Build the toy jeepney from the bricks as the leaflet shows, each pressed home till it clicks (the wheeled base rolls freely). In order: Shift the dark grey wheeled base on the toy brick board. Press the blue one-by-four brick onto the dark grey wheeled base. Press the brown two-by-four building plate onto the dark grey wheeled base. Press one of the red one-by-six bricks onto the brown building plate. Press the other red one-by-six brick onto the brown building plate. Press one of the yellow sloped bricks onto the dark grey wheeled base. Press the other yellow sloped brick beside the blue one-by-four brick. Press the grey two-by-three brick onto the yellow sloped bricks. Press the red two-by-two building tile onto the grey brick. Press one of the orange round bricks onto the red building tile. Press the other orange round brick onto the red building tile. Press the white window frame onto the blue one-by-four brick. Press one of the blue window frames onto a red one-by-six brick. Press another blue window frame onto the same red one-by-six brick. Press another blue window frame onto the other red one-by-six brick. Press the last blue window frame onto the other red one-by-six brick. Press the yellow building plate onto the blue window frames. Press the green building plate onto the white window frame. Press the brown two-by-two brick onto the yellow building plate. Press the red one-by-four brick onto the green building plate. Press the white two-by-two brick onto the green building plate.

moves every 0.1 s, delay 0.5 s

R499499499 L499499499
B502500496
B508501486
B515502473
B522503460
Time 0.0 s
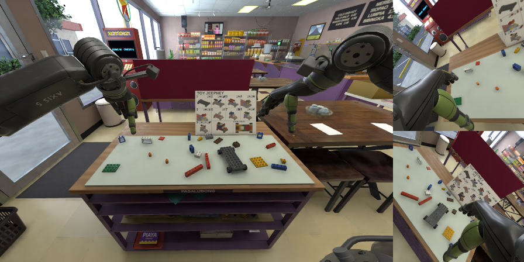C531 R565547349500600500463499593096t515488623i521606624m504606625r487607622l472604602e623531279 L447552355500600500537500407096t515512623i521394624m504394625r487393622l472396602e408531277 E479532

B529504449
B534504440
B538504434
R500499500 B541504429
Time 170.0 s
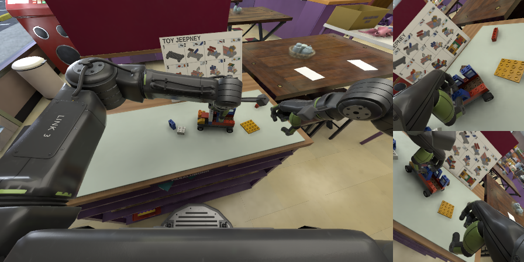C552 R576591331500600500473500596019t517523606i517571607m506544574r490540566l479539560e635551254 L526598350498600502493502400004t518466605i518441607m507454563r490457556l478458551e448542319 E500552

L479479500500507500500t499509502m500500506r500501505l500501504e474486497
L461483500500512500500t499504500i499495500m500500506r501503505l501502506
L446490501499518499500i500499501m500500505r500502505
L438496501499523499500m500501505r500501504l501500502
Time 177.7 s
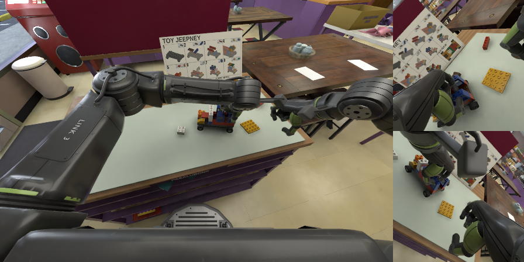C552 R576591331500600500473500596026t517519607i516576608m506544574r490540566l479539560e635550254 L537598349500600503494503400004t518467606i518441608m507455562r490457556l478459551e459546318 E500552

R496499503 L452484484500508499500t499506503m499500506e447490500
R492501509500499500500 L441494481500510500500m499500506r500500503l500500503
R488511518500496500500 L436501479499512500500r500500502l500500502
R484522525500494500500 L436502479499513500500m500500502r500500502l500500502
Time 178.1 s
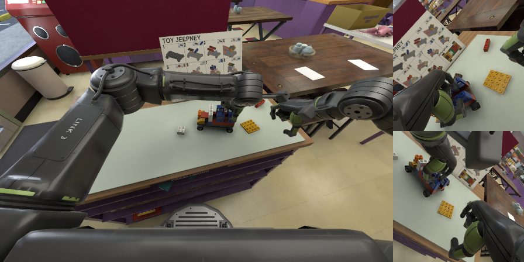C552 R576591331500600500473500596034t515513610i515580611m506544574r490540566l479539560e635550254 L536592348500600503492503400020t517477606i517429607m507456565r490458558l478459553e455543318 E500552

R482529529500493499500 L437502479499513500500e427504473
R481531530500492500500 L437501478499514501500r500500502
R483529525501492500500 L437500478499515501500
R487525519501494500500 L437501478499515500500
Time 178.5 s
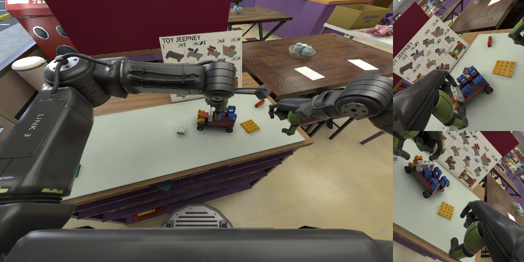C552 R574591334499600500472500596034t515513610i515580611m506544574r490540566l479539560e634550259 L515586341500600504479504402034t515487610i515419611m506456573r490459563l478460558e428541316 E500552

R493520511501497500500 L436501479499515500500
R497515504501498500500 L437501479499516500500
R499508500 L437501479499516500500
L437501479499515501500
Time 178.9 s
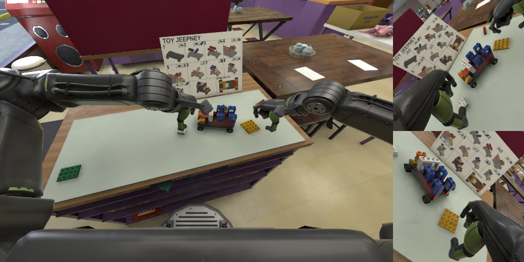C552 R567605347500600499461501592034t515513610i515580611m506544574r490540566l479539560e630554273 L488588332501600503459503409034t515487610i515419611m506456574r490459566l478461559e397544300 E500552

L437501480500515501500
R500500500 L437501480500516500500
L437501480500516500500
L437501480500515501500e501504453
